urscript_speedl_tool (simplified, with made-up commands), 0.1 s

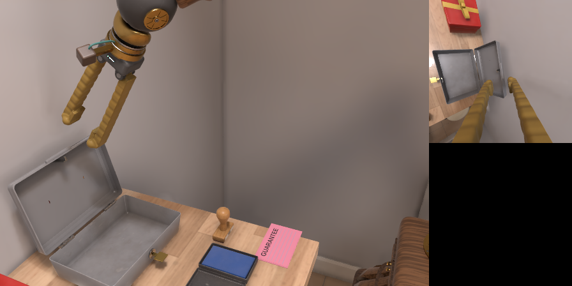R -272 386 777, -51 82 26, -72 -58 38, 48. Camera 671, -1 48 87, 100 2 0

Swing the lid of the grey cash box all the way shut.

speedl(in_tool([-0.001, 0.013, 0.006, 0.00, 0.00, 0.00]), a=5)
rq_move(168)
